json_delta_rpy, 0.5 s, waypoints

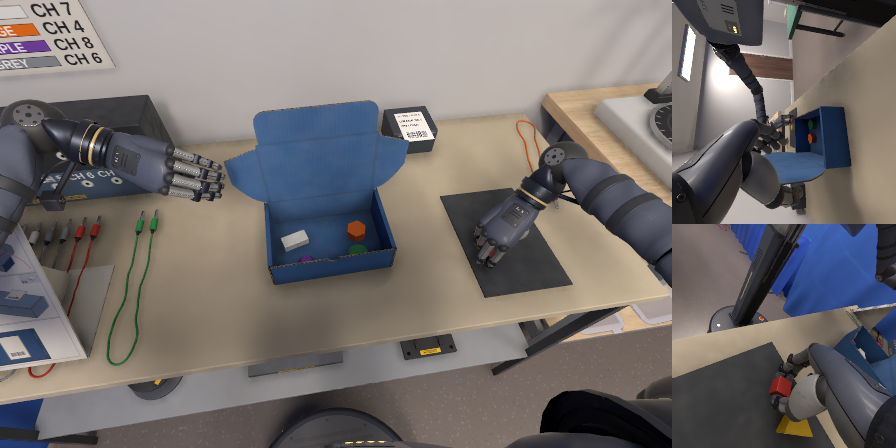R 418 -390 19, 0 0 -100, -50 87 0, 20, tips 15 28 125, 24 62 126, 6 64 126, -10 41 60, -21 40 54. L 546 160 199, 39 -60 -69, 74 65 -15, 65, tips 15 -7 124, 21 -87 126, 4 -87 126, -13 -87 122, -28 -89 109. Camera 122 -11 616, 58 -9 -81, -15 -99 0

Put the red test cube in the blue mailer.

{"right": {"position": {"x": 2.8, "y": 6.4, "z": 34.7}, "rotation": {"roll": -0.1, "pitch": 0.0, "yaw": -2.4}, "grip": 0.06, "thumb": {"thumb_x": 0.3, "thumb_y": 8.2, "thumb_z": -2.1}, "index": {"index_x": -0.8, "index_y": -4.8, "index_z": -1.3}, "middle": {"middle_x": -0.2, "middle_y": -3.7, "middle_z": -1.2}, "ring": {"ring_x": -0.1, "ring_y": 0.6, "ring_z": -0.9}, "little": {"little_x": 0.1, "little_y": -0.2, "little_z": -0.9}}, "left": {"position": {"x": 0.1, "y": 0.0, "z": -0.1}, "grip": 0.68, "thumb": {"thumb_x": 0.1, "thumb_y": 0.0, "thumb_z": 0.0}, "index": {"index_x": 0.0, "index_y": -0.2, "index_z": 0.0}, "middle": {"middle_x": 0.0, "middle_y": -0.2, "middle_z": 0.0}, "ring": {"ring_x": -0.2, "ring_y": 0.3, "ring_z": -0.4}, "little": {"little_x": -0.1, "little_y": 0.0, "little_z": 0.0}}}
